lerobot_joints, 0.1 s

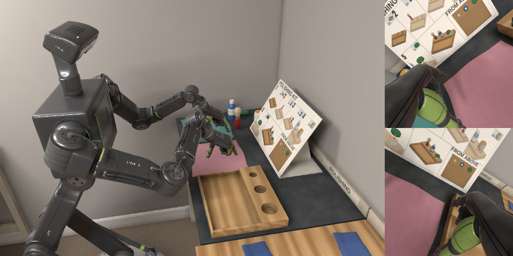R joints 61 -1 -73 81 24 -83 75, 518 126 100, 0 13 -99, 100 2 0, 72, tips 15 -12 123, 15 106 124, 6 43 74, -10 40 66, -21 39 60. L joints 20 33 -5 107 29 -86 15, 511 320 97, 0 -1 -100, -100 -3 0, 72, tips 15 12 123, 15 -106 124, 6 -44 74, -10 -40 66, -22 -39 60. Torso joints 439. Base. Camera 404 -964 880, 0 86 -51, 100 -3 -7
{"right_j1.pos": 60.8, "right_j2.pos": -1.0, "right_j3.pos": -73.0, "right_j4.pos": 81.5, "right_j5.pos": 24.3, "right_j6.pos": -83.2, "right_j7.pos": 74.9, "right_grip.pos": 75, "right_thumb_x.pos": 15.1, "right_thumb_y.pos": -12.3, "right_thumb_z.pos": 123.0, "right_index_x.pos": 15.3, "right_index_y.pos": 105.6, "right_index_z.pos": 123.7, "right_middle_x.pos": 5.9, "right_middle_y.pos": 43.5, "right_middle_z.pos": 74.4, "right_ring_x.pos": -9.9, "right_ring_y.pos": 40.4, "right_ring_z.pos": 66.4, "right_little_x.pos": -21.0, "right_little_y.pos": 38.6, "right_little_z.pos": 59.7, "left_j1.pos": 20.4, "left_j2.pos": 33.1, "left_j3.pos": -5.2, "left_j4.pos": 107.3, "left_j5.pos": 29.2, "left_j6.pos": -85.6, "left_j7.pos": 15.3, "left_grip.pos": 75, "left_thumb_x.pos": 15.1, "left_thumb_y.pos": 12.3, "left_thumb_z.pos": 123.0, "left_index_x.pos": 15.2, "left_index_y.pos": -105.6, "left_index_z.pos": 123.7, "left_middle_x.pos": 6.1, "left_middle_y.pos": -43.5, "left_middle_z.pos": 74.3, "left_ring_x.pos": -9.9, "left_ring_y.pos": -40.4, "left_ring_z.pos": 66.1, "left_little_x.pos": -21.6, "left_little_y.pos": -39.0, "left_little_z.pos": 59.5, "t1.pos": 439.0, "forward.pos": 0.0, "left.pos": 0.0, "turn_left.pos": 0.0}

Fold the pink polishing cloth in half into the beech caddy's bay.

{"right_j1.pos": 60.6, "right_j2.pos": -1.1, "right_j3.pos": -73.1, "right_j4.pos": 81.3, "right_j5.pos": 24.1, "right_j6.pos": -83.0, "right_j7.pos": 74.9, "right_grip.pos": 74, "right_thumb_x.pos": 14.9, "right_thumb_y.pos": -12.0, "right_thumb_z.pos": 123.1, "right_index_x.pos": 15.2, "right_index_y.pos": 104.6, "right_index_z.pos": 124.3, "right_middle_x.pos": 5.8, "right_middle_y.pos": 43.1, "right_middle_z.pos": 74.5, "right_ring_x.pos": -10.0, "right_ring_y.pos": 40.1, "right_ring_z.pos": 66.5, "right_little_x.pos": -20.7, "right_little_y.pos": 38.6, "right_little_z.pos": 59.7, "left_j1.pos": 20.2, "left_j2.pos": 33.1, "left_j3.pos": -5.2, "left_j4.pos": 107.2, "left_j5.pos": 29.1, "left_j6.pos": -85.4, "left_j7.pos": 15.3, "left_grip.pos": 74, "left_thumb_x.pos": 15.1, "left_thumb_y.pos": 12.0, "left_thumb_z.pos": 123.1, "left_index_x.pos": 15.2, "left_index_y.pos": -104.7, "left_index_z.pos": 124.3, "left_middle_x.pos": 6.0, "left_middle_y.pos": -43.5, "left_middle_z.pos": 74.2, "left_ring_x.pos": -9.9, "left_ring_y.pos": -40.1, "left_ring_z.pos": 66.3, "left_little_x.pos": -21.4, "left_little_y.pos": -39.1, "left_little_z.pos": 59.5, "t1.pos": 439.0, "forward.pos": 0.0, "left.pos": 0.0, "turn_left.pos": 0.0}
